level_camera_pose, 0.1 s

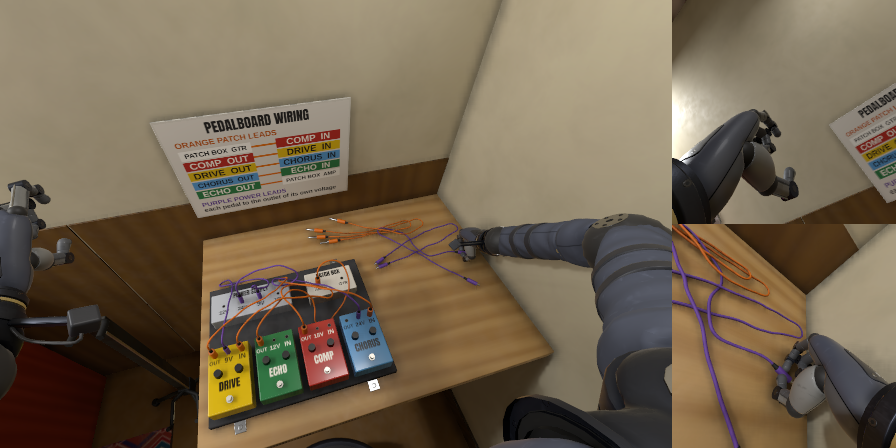R 401 758 553, 8 100 1, -2 0 100, 0, tips 20 36 106, 19 56 107, 7 45 63, -10 43 56, -22 42 51. L -406 317 292, -24 50 83, 14 86 -48, 33, tips 15 -13 110, 15 -80 110, 7 -43 74, -10 -40 66, -21 -39 60. Base. Head -16 48. Camera 755, 0 74 67, 100 0 0
R600690388508600501498500600000t500500500i500500500m500500500r500500500l500500500 L399579323476550583514586452033t500500500i500500500m500500500r500500500l500500500 B500500500 E500500

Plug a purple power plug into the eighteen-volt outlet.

R600690388508600500498500600002t501498500i501502500m500499501l501500500 L399579323476550583514586452034i499499500r500500499
